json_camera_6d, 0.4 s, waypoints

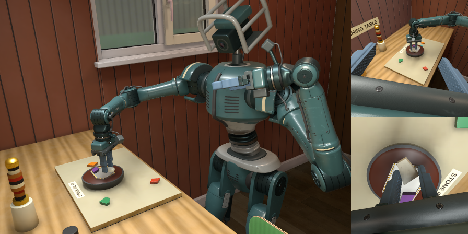R -267 197 1230, 6 95 31, -33 31 -89, 29. L 139 -85 865, -85 11 52, 51 -6 86, 110. Base. Camera 649, -6 -95 -31
{"right": {"position": [-0.267, 0.197, 1.230], "rotation": [0.941, 0.052, -0.335, -0.335, 0.307, -0.891], "gripper": 0.029}, "left": {"position": [0.139, -0.085, 0.865], "rotation": [-0.128, -0.992, 0.008, 0.514, -0.059, 0.856], "gripper": 0.110}, "base": [0.000, 0.000, 0.000]}

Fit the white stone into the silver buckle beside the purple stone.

{"right": {"position": [-0.306, 0.185, 1.288], "rotation": [0.974, -0.125, 0.190, 0.220, 0.294, -0.930], "gripper": 0.025}, "left": {"position": [0.139, -0.085, 0.865], "rotation": [-0.128, -0.992, 0.008, 0.514, -0.059, 0.856], "gripper": 0.110}, "base": [0.000, 0.000, 0.000]}
